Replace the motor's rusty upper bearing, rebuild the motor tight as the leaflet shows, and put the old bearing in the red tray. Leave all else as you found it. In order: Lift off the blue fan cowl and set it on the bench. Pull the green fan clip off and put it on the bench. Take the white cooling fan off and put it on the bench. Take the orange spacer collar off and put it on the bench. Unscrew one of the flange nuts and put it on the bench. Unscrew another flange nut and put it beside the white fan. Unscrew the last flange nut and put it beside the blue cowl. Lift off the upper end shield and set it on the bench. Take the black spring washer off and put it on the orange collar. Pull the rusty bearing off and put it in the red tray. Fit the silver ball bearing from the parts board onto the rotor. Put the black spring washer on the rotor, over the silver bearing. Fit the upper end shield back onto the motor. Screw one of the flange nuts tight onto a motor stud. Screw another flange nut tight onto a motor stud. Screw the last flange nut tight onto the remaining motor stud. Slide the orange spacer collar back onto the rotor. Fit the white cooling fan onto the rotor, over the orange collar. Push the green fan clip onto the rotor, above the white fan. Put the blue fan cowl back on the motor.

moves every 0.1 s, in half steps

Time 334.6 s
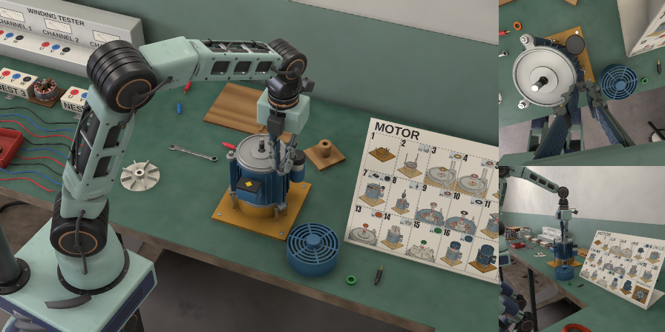C546 R511786528500600501595500469016e444686480

R500500500500420500484
R500500500500454500500
R498500499500484500500
hold
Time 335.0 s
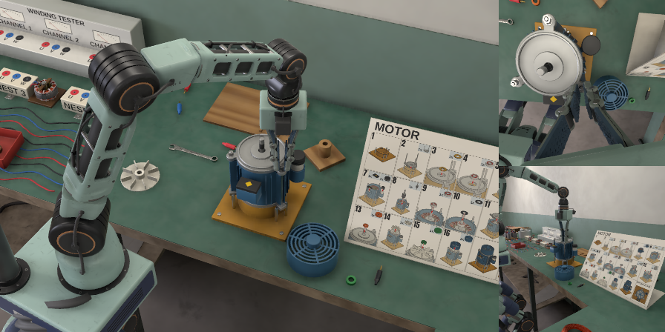C546 R511786528500600501600500498009e445686478

hold
hold
R501500498500506500500
R500500500500532500500
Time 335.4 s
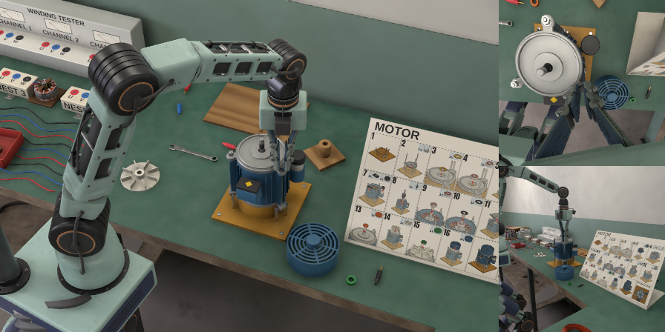C546 R511786528500600501600500493009e445686479

R500500500500562500500
R500500500500586500500
R500500500499600502500
R500500500499606502500
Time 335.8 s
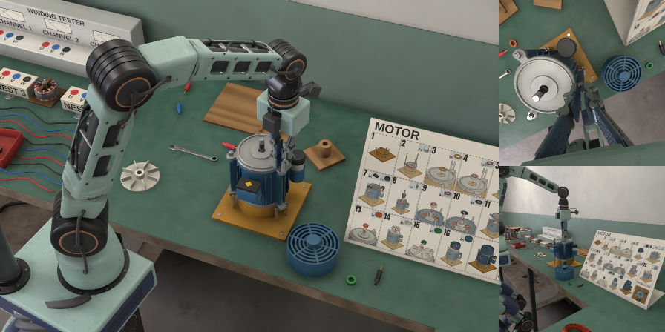C546 R511786528500600501573501432009e444686481

R500500500500608500500
R500500500500608500500
R500500500500606500500
R500500500500606500500e498500504
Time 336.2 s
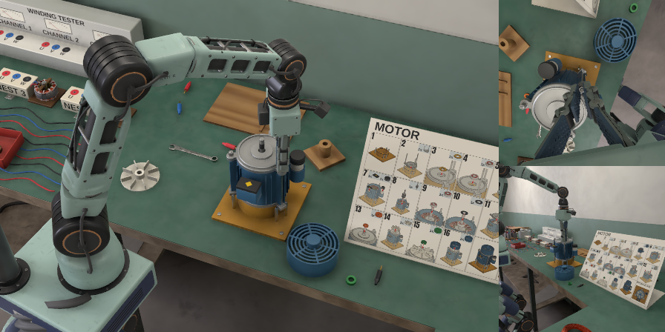C546 R511786528500600501500501400009e442685483

R500500500500606500500
R500500500500606500500
R500500500499606502500
R500500500499608502500
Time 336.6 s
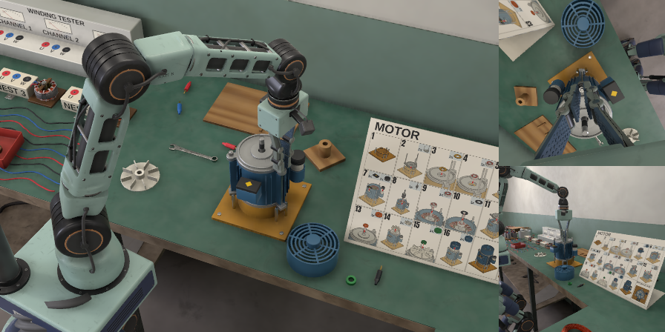C546 R511786528500600501428500430009e441685484

R500500500500606500500
R500500500500596500500
R500500500500578500500
R500500500500546500500
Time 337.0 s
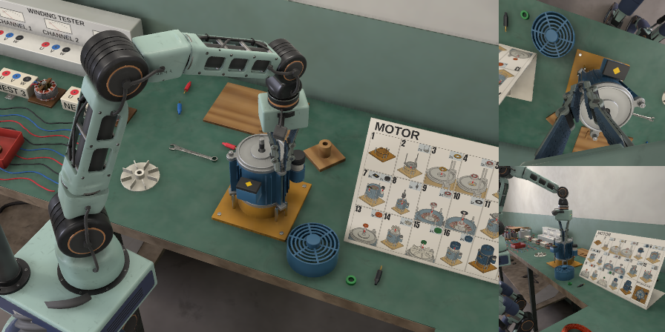C546 R511786528500600501401500487009e440685486

hold
hold
R500500500500504500511
hold
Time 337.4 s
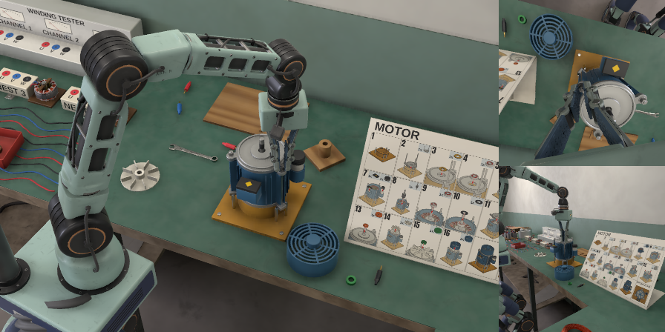C546 R511786528500600501400500490011e440685486

hold
hold
R500496500
R499478502500498500500
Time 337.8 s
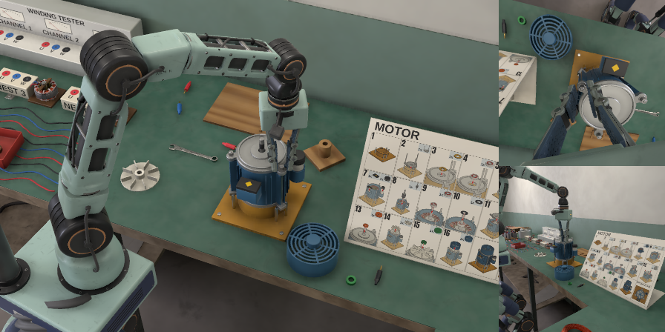C546 R511785528500600501400500491020e440685486

R499460506500494500500
R492448523498478499500
R485450549498454499500
R475470580500426500500
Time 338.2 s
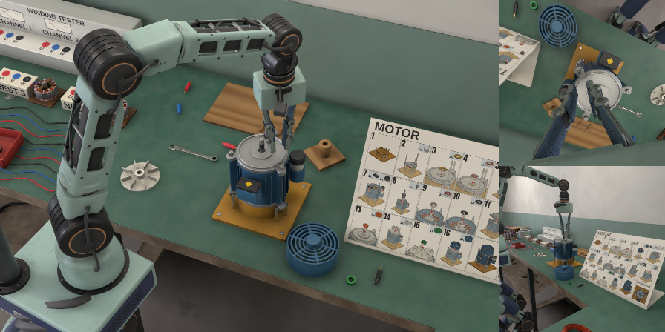C546 R509775536501600501406501466020e438684487

R469492604499404502518e524512522
R467506614500394500500e535518528
R467516614500392500500
R465534613502394501500
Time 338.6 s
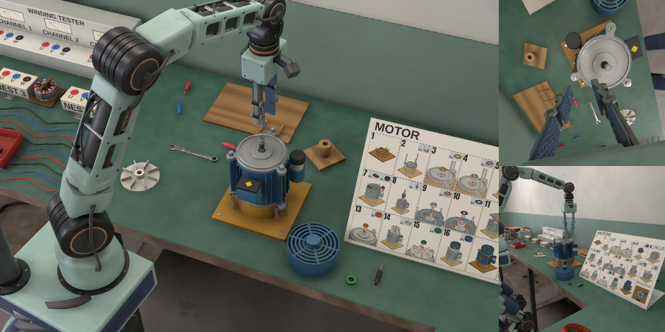C546 R501777560500600500459500409038e444688493

R468554607502398501500
R473576592502410501500
R478592579500426500500
R484606560503446499500
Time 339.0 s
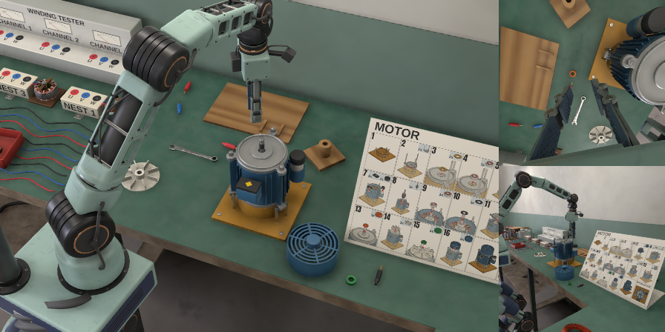C546 R495794580500600499522499402038e454697505

R486616543503460499500e540542535
R493622526503472499500
R496616516503484499500
R497590505
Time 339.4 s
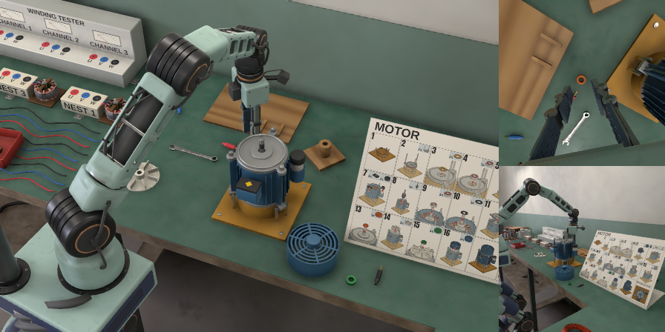C546 R493820585500600500540500408038e462707514

R500558500500498500500
R501528498
hold
R500500500
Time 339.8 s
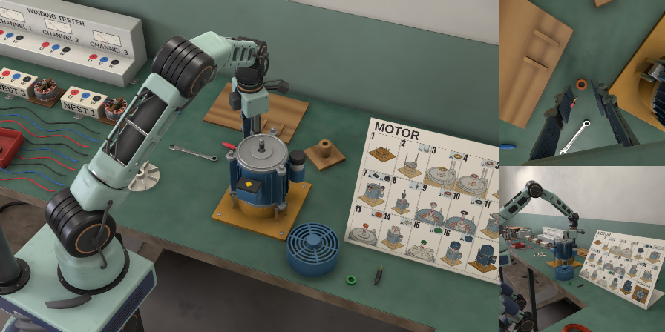C546 R493825585500600500540500408038e464710516

hold
R500502500
R500514500
R500528500
R500532500
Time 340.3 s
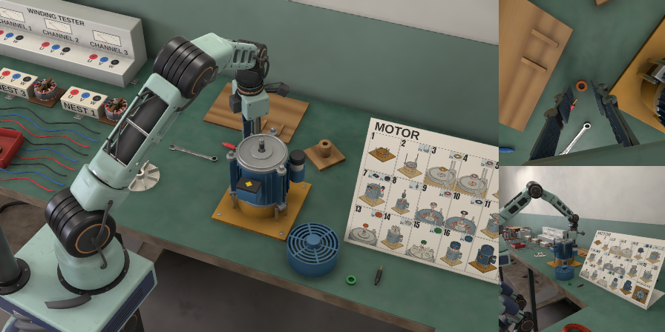C546 R493828585500600500540500408038e465711517

R500526500
R500514500
R500504500501500498474
hold
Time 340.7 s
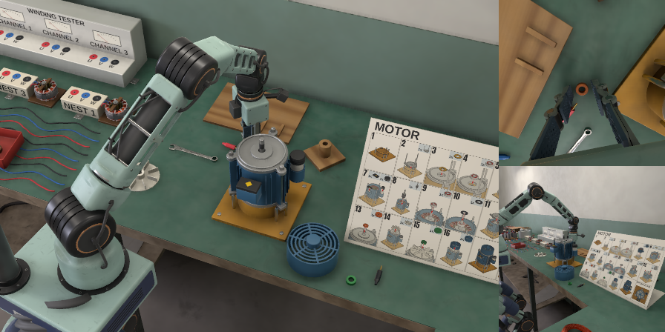C546 R493832586500600500540500408035e465712518

hold
hold
hold
hold
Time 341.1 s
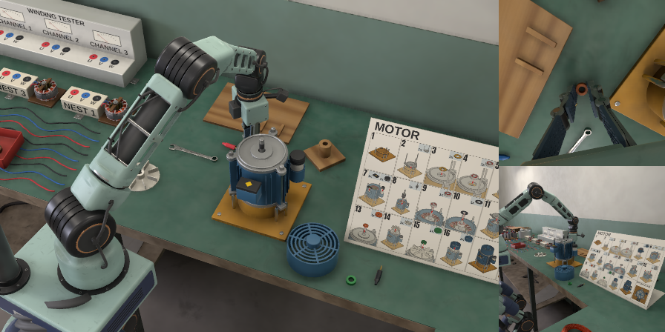C546 R493832586500600500540500408022e465712518

hold
hold
R500480500
R501456498
